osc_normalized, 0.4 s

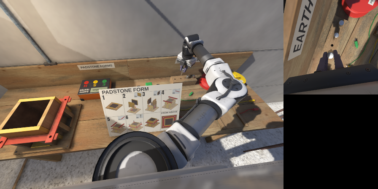R 808 -383 153, 11 -16 -98, -82 -57 0, 19. Base. Camera 244 -9 647, 60 -7 -80, -11 -99 0

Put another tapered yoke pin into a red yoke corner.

[-0.216, 0.614, 0.405, -0.001, 0.005, 0.545, 1.00, 0.000, 0.000, 0.000]
